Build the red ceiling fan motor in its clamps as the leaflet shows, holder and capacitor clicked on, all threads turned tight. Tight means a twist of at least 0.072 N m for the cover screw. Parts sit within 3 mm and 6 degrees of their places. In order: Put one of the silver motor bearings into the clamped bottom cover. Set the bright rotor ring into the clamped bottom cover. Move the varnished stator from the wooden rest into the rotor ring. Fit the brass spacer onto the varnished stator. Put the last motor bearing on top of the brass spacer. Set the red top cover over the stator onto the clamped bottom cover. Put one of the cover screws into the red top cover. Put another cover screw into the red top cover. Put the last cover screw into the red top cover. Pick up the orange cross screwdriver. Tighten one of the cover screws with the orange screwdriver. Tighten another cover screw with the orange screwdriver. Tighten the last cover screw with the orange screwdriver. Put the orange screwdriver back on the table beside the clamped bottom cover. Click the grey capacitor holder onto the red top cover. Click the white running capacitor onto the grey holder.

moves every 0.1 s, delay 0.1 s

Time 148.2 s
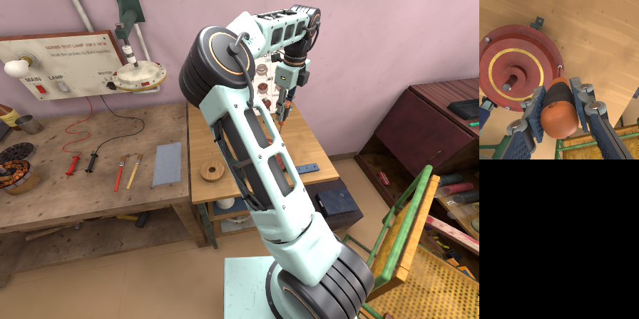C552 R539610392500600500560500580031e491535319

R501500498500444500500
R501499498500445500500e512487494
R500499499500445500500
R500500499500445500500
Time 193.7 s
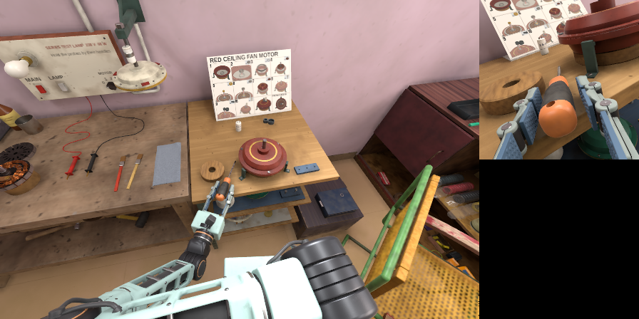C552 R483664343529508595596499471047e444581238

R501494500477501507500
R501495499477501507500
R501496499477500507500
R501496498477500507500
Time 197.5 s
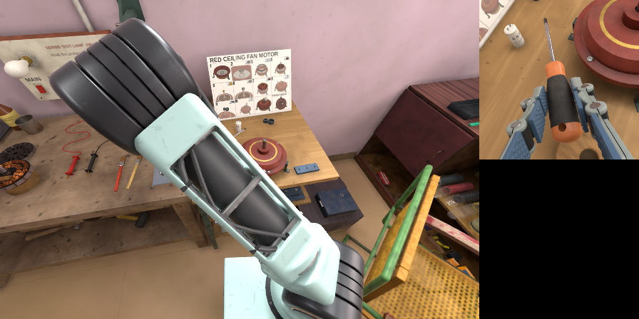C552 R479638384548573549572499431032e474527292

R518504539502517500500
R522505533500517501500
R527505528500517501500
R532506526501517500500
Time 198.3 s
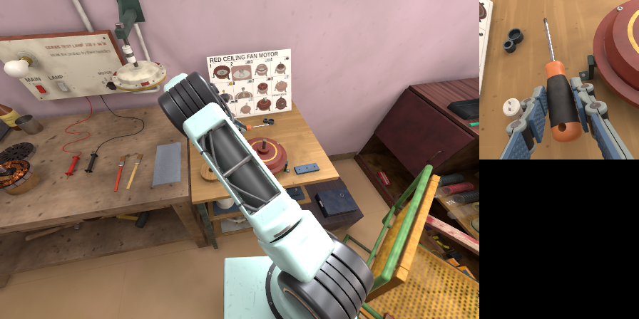C552 R500644412567571519528500404032e479555324

R505528503
R501524501
R500519500
R500514499
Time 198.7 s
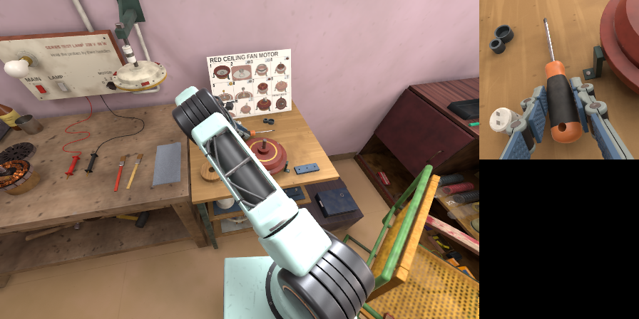C552 R503656414569571517523500403032e479565329

R500506500
hold
R500500500
hold
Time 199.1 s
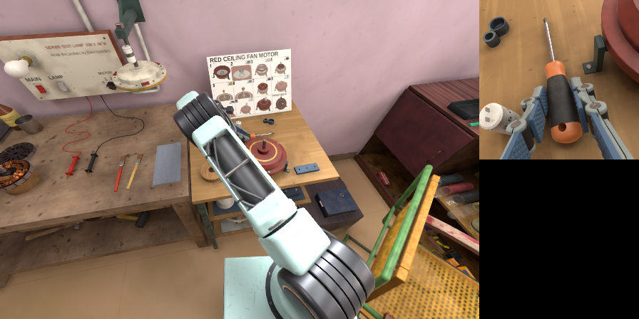C552 R504660414569571517524501403032e479567329

R500500500500500500511
R500500500
hold
hold
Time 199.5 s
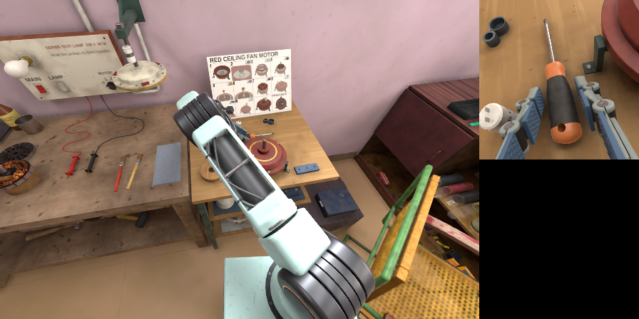C552 R504660414568571517524501403043e479567329

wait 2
R500490500e498495497
R500481500e498489495
R499476500
R500477500501503501494
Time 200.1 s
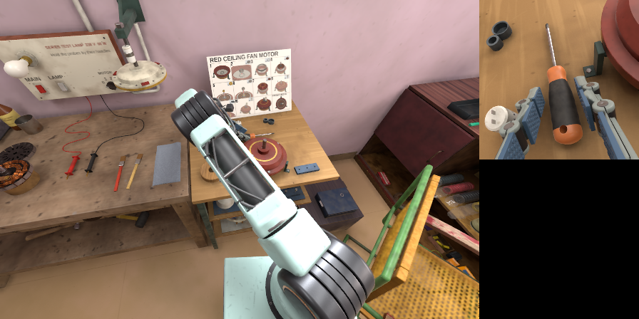C552 R504656414569571517524501403043e479564328

R503481502506514509500
R507484505513526517500
R511488507515533520500
R513493508514535519500
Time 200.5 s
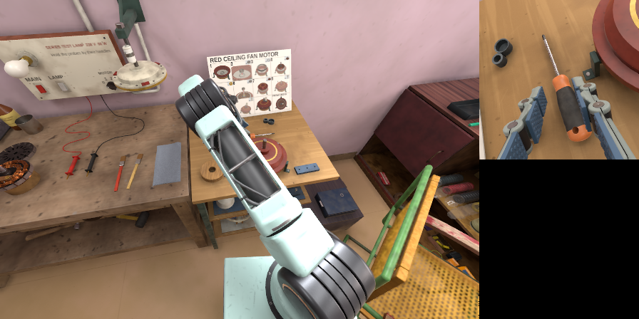C552 R505647415562578511503512401037e484558329

R514495511513536519500
R515497511512537518500
R514498511511537517500
R514500510510537516500
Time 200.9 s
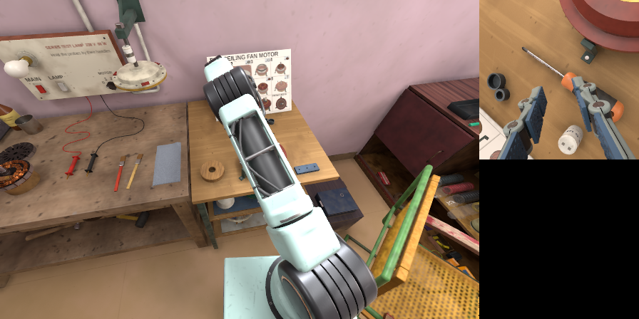C552 R511644419541591500447524418037e497556335

R514500511508538516500
R514500511507539516500
R514501511505538515500
R514501511504538515500
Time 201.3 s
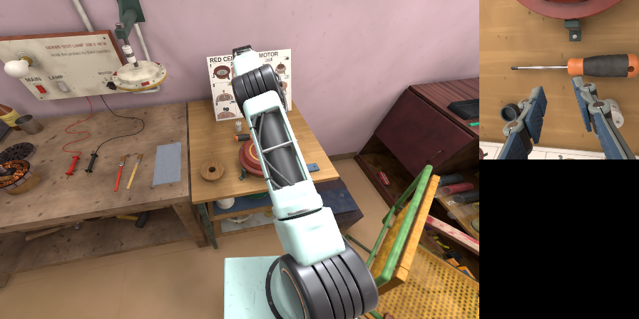C552 R517644424516599496407514465037e510557340

R514502512502539516500
R514503512501540516500
R514503512499539516500
R513503512498538516500
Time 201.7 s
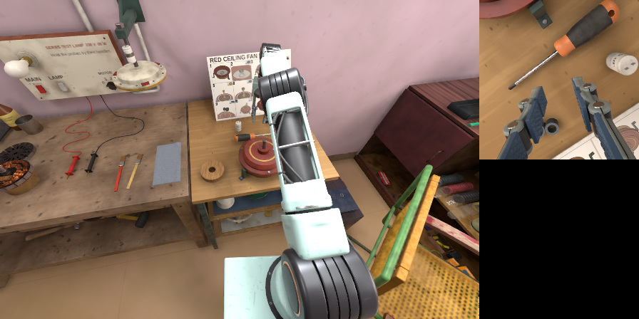C552 R523645429491600497403492523037e524560344

R514504512497539516500
R514504512496539517500
R513504512494538518500
R513506513493537519500
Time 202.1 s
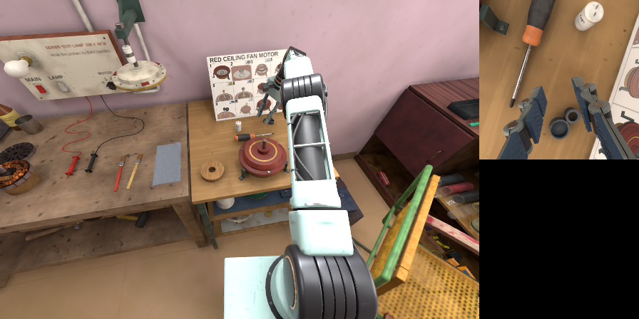C552 R529646434467594505436474572037e536564345

R512507513492536520500
R512507513490536520500
R511509513489535521500e521514499
R509510513489534522500e519510498
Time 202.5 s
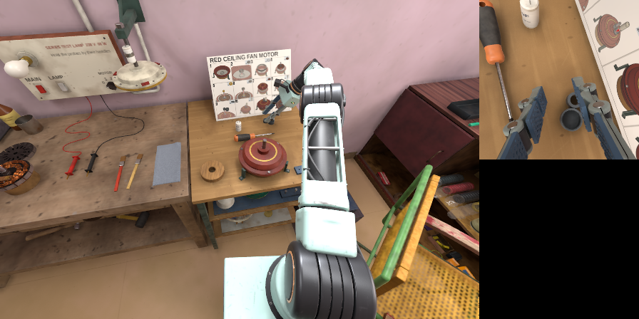C552 R534649439447583517491474596037e548569345

R506513511489532523500e517509498
R503512509490527521500
R501509504494516513500
R500502502
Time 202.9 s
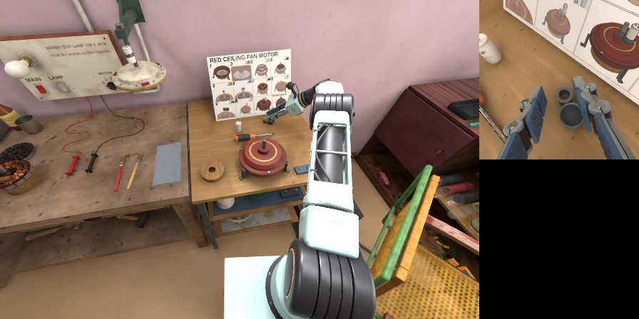C552 R537654444433567533542497591037e555574344

hold
R499500500
R499501500
R498505501500499500500
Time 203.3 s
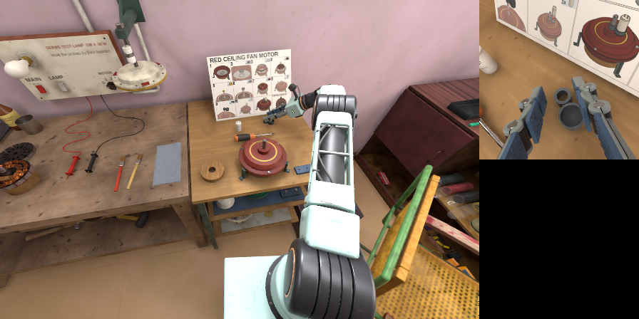C552 R537654444432564535546500589037e556574344

R497511502499499500500
R496514502
R496511502
R497506502
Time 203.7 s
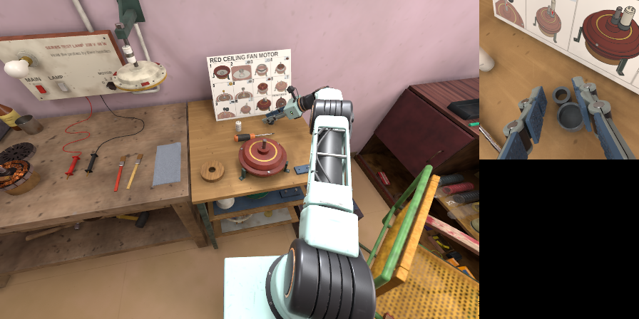C552 R536658445432565534545501589037e556579345

R499502501
hold
R500500500500500499473
hold
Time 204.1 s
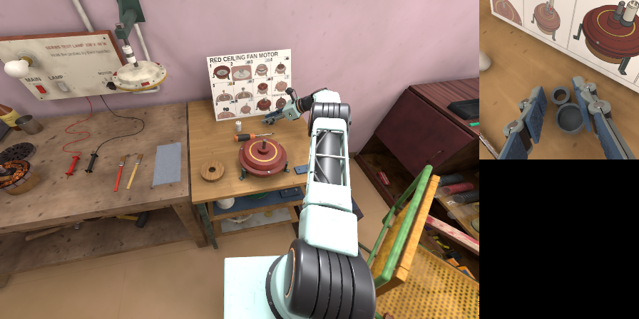C552 R536660445432565534545500589037e556580345

hold
hold
hold
hold
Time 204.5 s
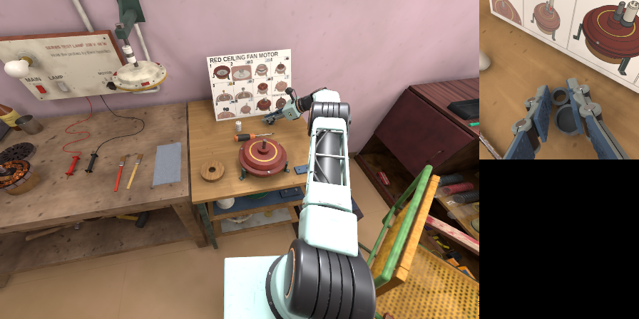C552 R535660446432565534545500589023e555580345

hold
hold
R500495500
R500489499500499500500
R499479492500497500500
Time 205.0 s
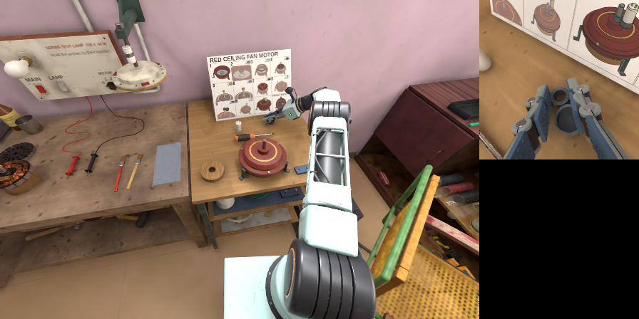C552 R535658445432565534545500589023e555579345

R498473483500495499500
R496467472500494499500
R493466463499492499500
R493467457499491499500
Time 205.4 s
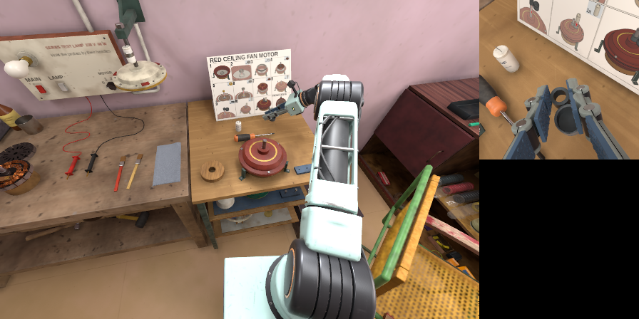C552 R534646437431566530539499592023e554565343

R493469455498490499500
R493471454498490499500
R493472453499490499500
R493473453499490500500
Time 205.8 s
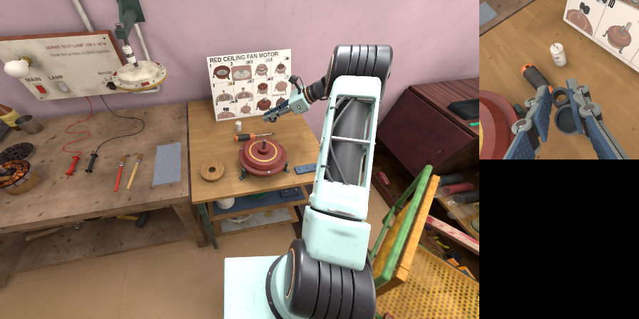C552 R531633417429567521527499596023e552543334

R493475452498490501500
R493477452499490501500
R492478451499490501500e492473477
R492481449499490501500
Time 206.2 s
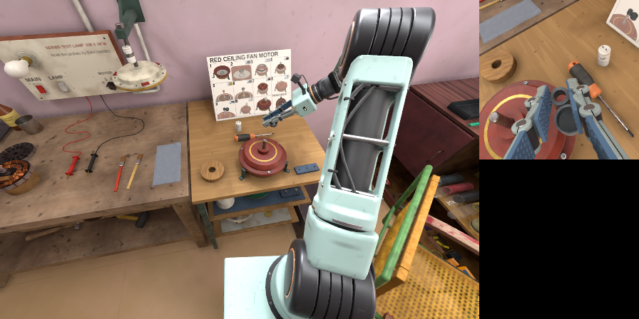C552 R528623397427567511514499599023e550528324

R492486452499491502500
R496497463499493502500
R498507476499494501500
R499508489
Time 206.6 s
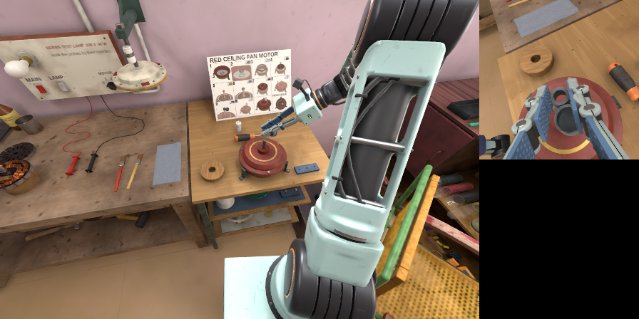C552 R525619379425566503503499600023e547519314

hold
R500501500
hold
hold
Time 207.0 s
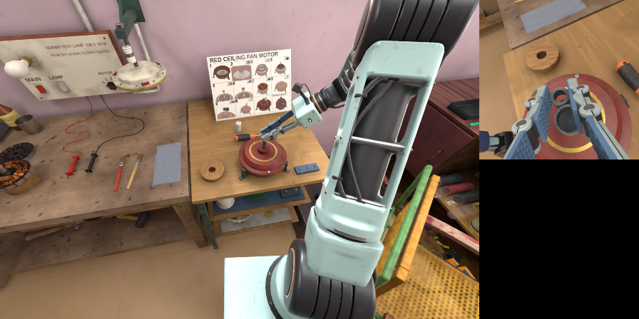C552 R524620377425566501501500600023e547519315

hold
R501503501500498500500
R501507501499497500500
R501510501
R500511500
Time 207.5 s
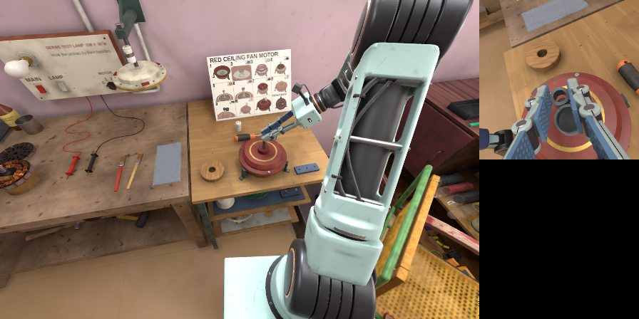C552 R525622377425566498498501600023e548521316

R501514500
R500519501
R500517501
R500516500
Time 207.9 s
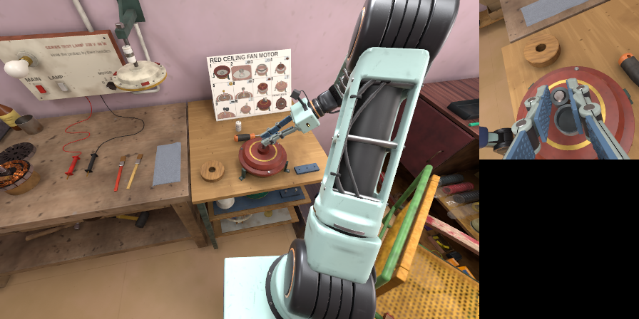C552 R525628377425566498498501600023e549524319

R500516500
R500517500
R500513501
hold
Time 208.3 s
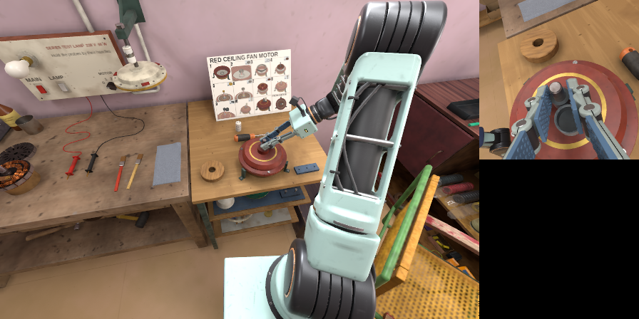C551 R525633378424565498498501600023e550527322

R500507501500500499500
hold
hold
R499503501
R499500501
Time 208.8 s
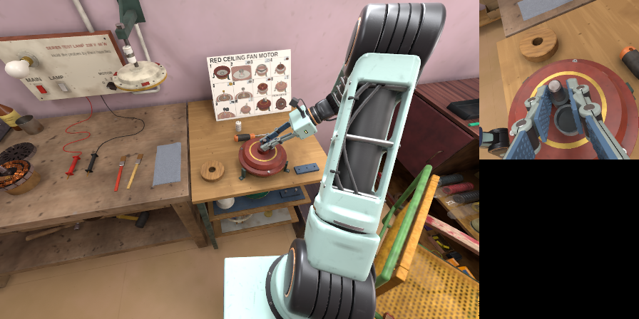C551 R525634378424565498498500600023e550527323

R499499501
hold
hold
R500499501500500500513
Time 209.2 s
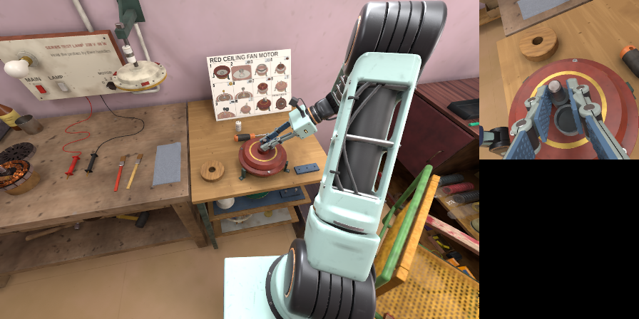C552 R525633377425566498498501600023e550526322

R500500501
hold
hold
hold
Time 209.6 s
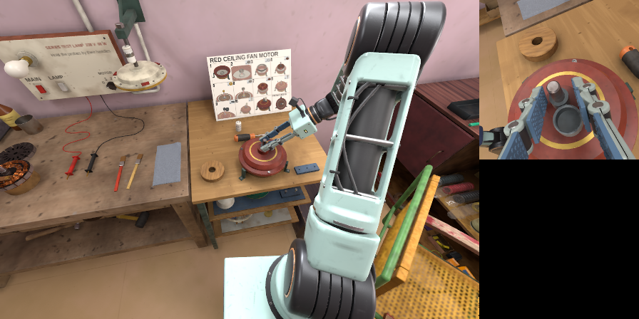C552 R525633377425566498498501600036e550526322

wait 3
R500493500
R500486500
R500482500
R499481500500501500500
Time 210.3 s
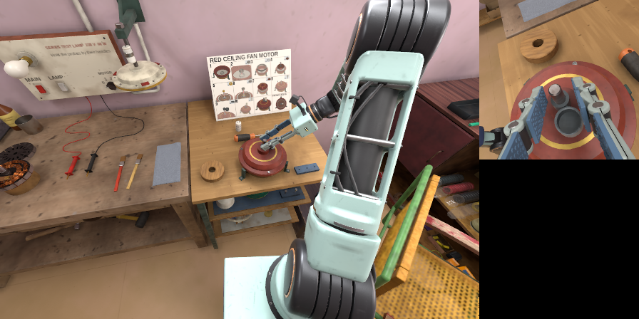C552 R525630377425566498498501600036e549525320

R499474502499505497500
R497466506498510495500
R492465519499514493500
R487471533499516493505
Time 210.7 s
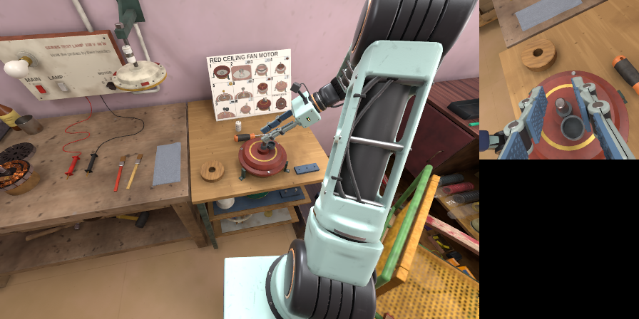C552 R524619379427569503506502600036e546518313

R481490543499517494500
R479510547500518496500
R479524547501518498500
R481530545502518499500
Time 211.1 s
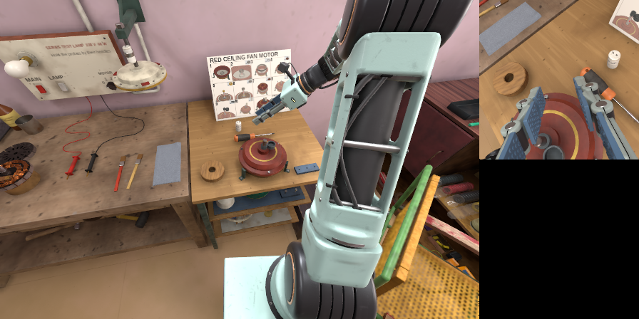C552 R517614395436575519530502595041e539515311

R482534541504519501500
R482537539505519502500
R483540537505518504500e495521523
R484541534505517505500
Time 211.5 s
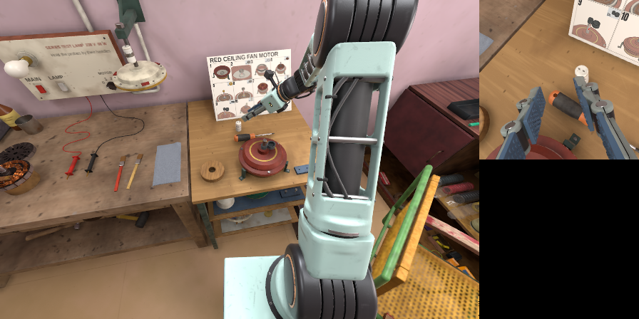C552 R509627414443573538555499584041e535522320

R488535525504514505500
R493525515503510504500
R496514507502506502500
R499506502
